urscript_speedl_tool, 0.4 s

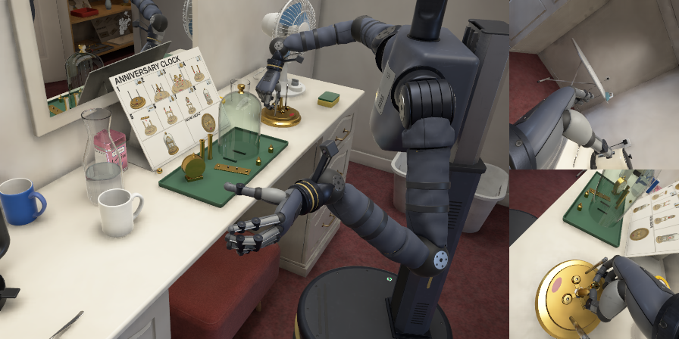R 111 715 1690, 22 97 9, -58 20 -79, 4, tips 18 33 106, 18 60 108, 6 44 64, -10 42 58, -22 41 53. L -13 472 671, -99 -12 -11, -10 -10 99, 96, tips 15 12 123, 21 -106 124, 4 -106 125, -13 -107 122, -28 -104 102. Camera 762, 3 51 86, 100 -5 0

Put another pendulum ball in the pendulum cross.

speedl(in_tool([-0.002, 0.001, 0.012, 0.05, -0.01, 0.01]), a=5) # right
rq_move(255) # right
set_thumb([0.000, 0.000, 0.000]) # right
set_index([0.000, 0.000, 0.000]) # right
set_middle([0.000, 0.000, 0.000]) # right
set_ring([0.000, 0.000, 0.000]) # right
set_little([0.000, 0.000, 0.000]) # right
speedl(in_tool([0.000, 0.000, 0.000, 0.00, 0.00, 0.00]), a=5) # left
rq_move(0) # left
set_thumb([0.000, 0.000, 0.000]) # left
set_index([0.000, 0.000, 0.000]) # left
set_middle([0.000, 0.000, 0.000]) # left
set_ring([0.000, 0.000, 0.000]) # left
set_little([0.000, 0.000, 0.000]) # left
